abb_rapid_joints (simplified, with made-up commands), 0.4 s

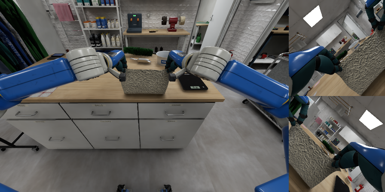R joints 61 62 -35 131 37 -78 62, 579 -113 1058, 53 12 -84, 82 18 54, 0, tips 16 44 125, 22 54 127, 4 45 124. L joints 69 65 -45 131 37 -75 69, 580 96 1059, 53 -12 -84, -82 18 -55, 0, tips 15 -42 125, 22 -51 126, 6 -53 127. Torso joints 485. Base. Head 0 41. Camera 138 0 1283, 75 0 -66, 0 -100 0
T_ROB_R: MoveAbsJ [60.6,62.2,-34.9,130.7,37.2,-77.6,61.6], v10, fine, tool0;
T_ROB_R: g_MoveTo 0.0;
T_ROB_R: Set_thumb [15.9,43.8,125.1];
T_ROB_R: Set_index [22.5,54.3,126.8];
T_ROB_R: Set_middle [4.2,44.8,124.5];
T_ROB_L: MoveAbsJ [69.3,65.1,-45.3,130.6,36.8,-75.3,69.0], v10, fine, tool0;
T_ROB_L: g_MoveTo 0.0;
T_ROB_L: Set_thumb [15.4,-42.0,124.7];
T_ROB_L: Set_index [21.7,-51.4,125.9];
T_ROB_L: Set_middle [5.7,-52.9,127.3];
Set_torso [484.6];
Set_base [0.0,0.0,0.0];
Set_head [0.1,41.2];

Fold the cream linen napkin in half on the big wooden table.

T_ROB_R: MoveAbsJ [70.8,62.0,-31.5,126.0,53.3,-86.7,57.6], v150, fine, tool0;
T_ROB_R: Set_thumb [20.3,81.8,104.5];
T_ROB_R: Set_index [17.4,23.0,111.0];
T_ROB_R: Set_middle [5.6,34.2,117.9];
T_ROB_L: MoveAbsJ [78.6,64.9,-41.3,125.7,54.8,-83.0,63.6], v150, fine, tool0;
T_ROB_L: Set_thumb [20.6,-79.3,103.9];
T_ROB_L: Set_index [18.0,-25.6,111.9];
T_ROB_L: Set_middle [4.9,-35.7,117.6];
Set_torso [486.2];
Set_base [0.0,-0.2,0.0];
